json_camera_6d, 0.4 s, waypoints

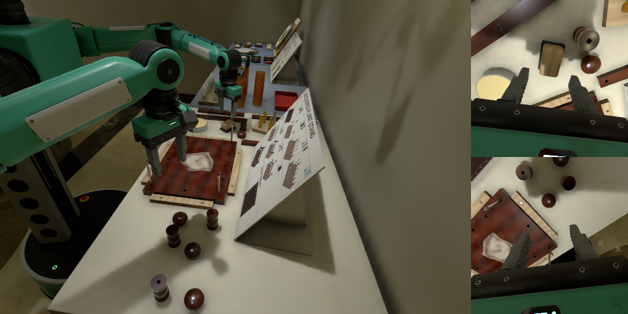R -146 13 526, -5 81 59, -60 44 -67, 60. L -35 -186 992, -6 81 58, 72 44 -54, 61. Base. Camera 514, 5 -81 -58
{"right": {"position": [-0.146, 0.013, 0.526], "rotation": [0.798, 0.389, -0.461, -0.601, 0.443, -0.666], "gripper": 0.060}, "left": {"position": [-0.035, -0.186, 0.992], "rotation": [0.690, -0.384, 0.614, 0.722, 0.436, -0.538], "gripper": 0.061}, "base": [0.000, 0.000, 0.000]}

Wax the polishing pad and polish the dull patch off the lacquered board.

{"right": {"position": [-0.146, 0.012, 0.527], "rotation": [0.799, 0.386, -0.462, -0.600, 0.442, -0.667], "gripper": 0.060}, "left": {"position": [-0.029, -0.180, 0.994], "rotation": [0.690, -0.390, 0.610, 0.722, 0.434, -0.539], "gripper": 0.061}, "base": [0.000, 0.000, 0.000]}
